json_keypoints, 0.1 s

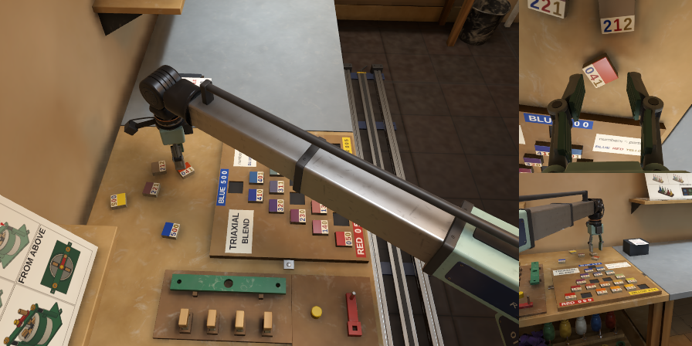R 820 -508 60, 0 0 -100, 22 -98 0, 46. Base. Camera 594 131 842, 2 -60 -80, -100 -4 0
{"arm": {"points": [819.7, -507.8, 180.0, 812.4, -475.7, 60.0, 827.0, -540.1, 60.0]}, "base": [0.0, 0.0, 0.000]}

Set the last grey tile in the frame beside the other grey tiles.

{"arm": {"points": [874.1, -508.0, 172.4, 865.2, -476.2, 52.4, 882.9, -539.9, 52.4]}, "base": [0.0, -0.1, 0.000]}
